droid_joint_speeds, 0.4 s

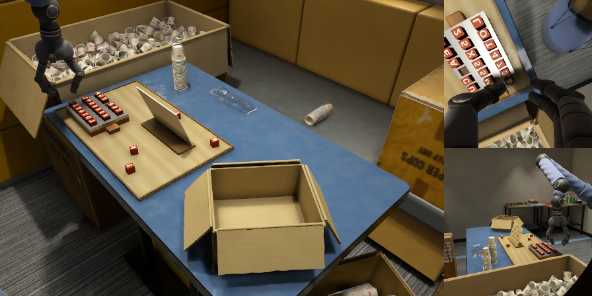R joints -25 131 19 125 -55 25 38, 586 -410 863, -2 7 -100, -36 93 8, 44, tips 0 -35 177, 15 32 178, -15 32 178. Torso joints 484. Base. Camera -432 -1117 1492, 77 13 -62, 16 -99 0

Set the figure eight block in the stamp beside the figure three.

[0.41, 0.02, -0.07, 0.03, -0.23, 0.22, -0.11, 0.64, 0.000, 0.000, 0.000, 0.000, 0.000, 0.000, 0.000, 0.000, 0.000, 0.000, 0.000, 0.000, 0.000]
